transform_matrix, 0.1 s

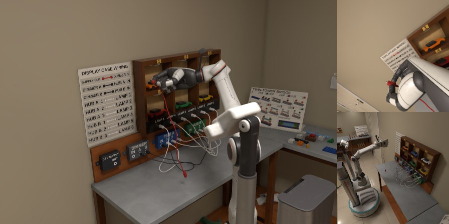R 522 25 551, 14 96 -25, 99 -14 0, 0, tips 26 52 154, 26 80 157, 9 64 89, -14 61 79, -31 60 72. Base. Camera -484 790 835, 73 -61 -31, -65 -76 -4
matrix: 0.033 0.990 0.135 0.522 0.253 -0.139 0.958 0.025 0.967 0.002 -0.255 0.551; gripper: 0.000; thumb: 0.026 0.052 0.154; index: 0.026 0.080 0.157; middle: 0.009 0.064 0.089; ring: -0.014 0.061 0.079; little: -0.031 0.060 0.072
base: 0.000 0.000 0.000

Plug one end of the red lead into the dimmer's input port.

matrix: 0.061 0.987 0.149 0.527 0.396 -0.161 0.904 0.018 0.916 0.004 -0.401 0.497; thumb: 0.027 0.062 0.150; index: 0.027 0.071 0.152; ring: -0.015 0.061 0.079; little: -0.031 0.059 0.072
